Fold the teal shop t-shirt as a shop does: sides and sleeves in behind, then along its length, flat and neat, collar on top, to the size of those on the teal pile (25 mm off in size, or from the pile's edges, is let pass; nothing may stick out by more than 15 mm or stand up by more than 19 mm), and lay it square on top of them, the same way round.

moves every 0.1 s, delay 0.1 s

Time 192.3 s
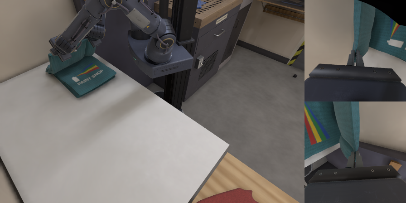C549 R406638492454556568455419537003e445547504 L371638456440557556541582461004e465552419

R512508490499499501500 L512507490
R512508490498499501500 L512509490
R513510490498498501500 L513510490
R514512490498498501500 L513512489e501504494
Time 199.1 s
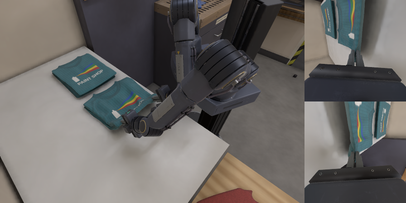C549 R500670402445564553453423545003e527567413 L465670366445564553546577456004e538565334

hold
hold
hold
hold
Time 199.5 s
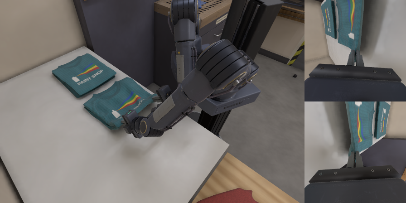C549 R501670402445564553454423544003e527567413 L466670366444564553546577456004e538565333

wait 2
R502504499499500499500 L503504499499500499500
R504510497498500499500 L505510497498500498500
R505515496498500498500 L506514495498499498500
R506517496498499498500 L507516494498499498500
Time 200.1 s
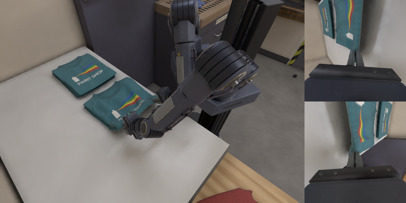C549 R502673400446566552453425546003e527568412 L467673365446566552547575454004e538566333

R506518496497500498500 L507518494497500498500
R507519495497500498500 L507519495497500497500
R507519495498500498500 L507519496
R506519496498500498500 L506518496498500498500
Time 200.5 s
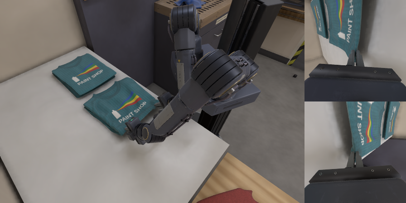C549 R504681398448569550450428548003e527573410 L470681362448569550550572452004e536570331

R505516497 L505515496
R504513498499500499500 L504512497498500499500
R503507499 L503507499
hold
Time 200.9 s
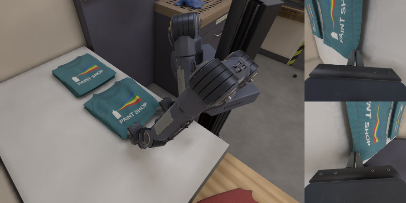C549 R506687396449570549449429549004e528578407 L471687360449571549551571451004e535575329

hold
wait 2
R501499501499500500510 L500500501500500500510
R501499501499500500506 L500500501500500500505
R501498501499499500515 L501499500500500499514
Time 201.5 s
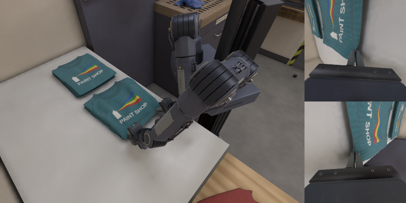C549 R506688396449571549449429549004e528579407 L471688360449570549551571451004e535575329

R501497501 L501498500
R501496500500500499519 L501496501500500500514
R502496499 L502495500
R504495498 L504495498500500500516
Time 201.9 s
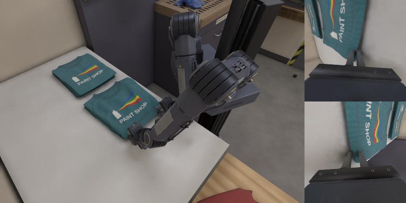C549 R506686396449571548448430549023e528578407 L472687360449571549551571452015e535575329

R507493496499500500500 L507493495499500499500
R509490494498500499503 L509489493498500499500
R509486493496500496500 L508485494496500497500
R508482494494500494500 L508482495494500494504
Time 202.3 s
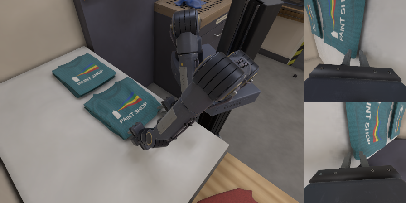C549 R509683393450573547447431550026e529576408 L475683357450572548552569450024e537571330

R505480497492500491500 L505480498492500491500
R502479499490500489505 L503479499490500489500
R499480502489500488500 L500480502489500488500
R498481504488500488500e471473533 L498480503488500487504
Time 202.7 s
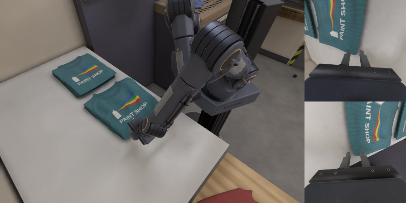C549 R511675392461584537439446558031e524565415 L476675355461584538561554442028e536559342

R496485506489500488500 L496485505488500487500
R495489505490500489500 L495488506489500489500
R497494504494500493500 L496493504493500493500
R500497502
